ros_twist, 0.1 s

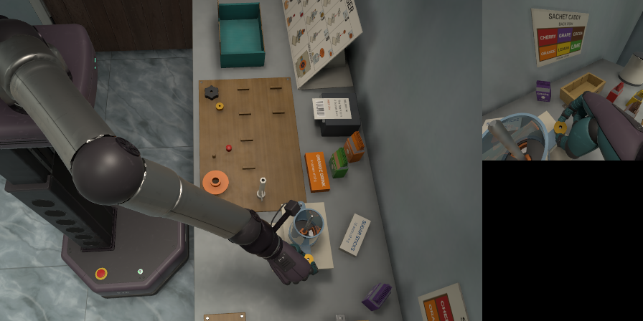R 627 -326 149, 44 25 -86, 49 -87 0, 7, tips 10 32 123, 17 62 125, 7 45 63, -10 42 56, -22 41 51. Base. Camera 437 -541 1163, 4 43 -90, 100 -6 1

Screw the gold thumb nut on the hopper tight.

twist: {linear: {x: -0.003, y: 0.005, z: 0.000}, angular: {x: 0.00, y: 0.02, z: -0.52}}
gripper: {position: 0.000}
thumb: {thumb_x: 0.000, thumb_y: 0.000, thumb_z: 0.000}
index: {index_x: 0.000, index_y: 0.000, index_z: 0.000}
middle: {middle_x: 0.000, middle_y: 0.000, middle_z: 0.000}
ring: {ring_x: 0.000, ring_y: 0.000, ring_z: 0.000}
little: {little_x: 0.000, little_y: 0.000, little_z: 0.000}
cmd_vel: {linear: {x: 0.000, y: 0.000}, angular: {z: 0.00}}
